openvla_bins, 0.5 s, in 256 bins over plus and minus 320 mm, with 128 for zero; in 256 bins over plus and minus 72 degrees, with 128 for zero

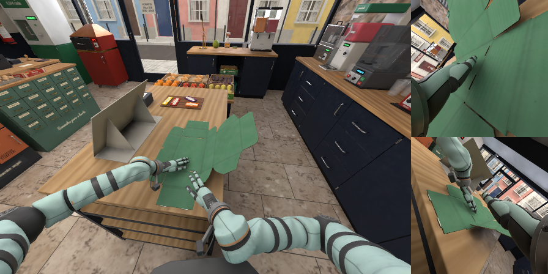R -18 217 488, -20 43 88, -39 -86 33, 25, tips 47 87 63, 23 120 82, 3 129 86. L -146 177 672, 12 64 76, -69 60 -39, 25, tips 47 -87 62, 23 -120 83, 4 -129 85. Base. Camera 1418, 1 -74 -67

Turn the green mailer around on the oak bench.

104 105 120 118 140 133 77 128 128 128 128 128 128 128 128 128 128 128 128 128 128 128 32 128 128 128 128 127 127 128 128 128 128 128 128
